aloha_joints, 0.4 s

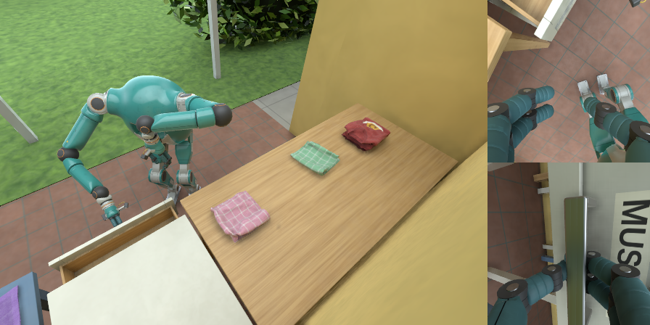R joints 67 48 -57 93 -163 20 -138, 636 -41 659, 66 60 -45, 33 30 89, 0, tips 0 -3 142, 12 4 142, -12 3 142. L joints 138 75 -83 126 -66 87 -29, 398 145 929, 1 0 -100, -33 -94 0, 32, tips 0 25 145, 12 -24 146, -12 -24 146. Torso joints 336. Base. Camera 1075 551 1763, -65 -2 -76, -5 100 2
[2.414, 1.306, -1.456, 2.201, -1.151, 1.521, -0.513, 0.26, 0.000, 0.025, 0.145, 0.012, -0.024, 0.146, -0.012, -0.024, 0.146, 1.162, 0.836, -0.987, 1.616, -2.839, 0.353, -2.408, 0.00, 0.000, -0.003, 0.142, 0.012, 0.004, 0.142, -0.012, 0.003, 0.142, 0.336, 0.000, 0.000, 0.000]

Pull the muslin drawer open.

[2.415, 1.306, -1.456, 2.204, -1.151, 1.521, -0.509, 0.26, 0.000, 0.025, 0.145, 0.012, -0.024, 0.146, -0.012, -0.024, 0.146, 1.067, 0.904, -0.933, 1.735, -2.881, 0.361, -2.396, 0.00, 0.000, 0.020, 0.126, 0.012, -0.011, 0.135, -0.012, -0.011, 0.135, 0.336, 0.000, 0.000, -0.001]
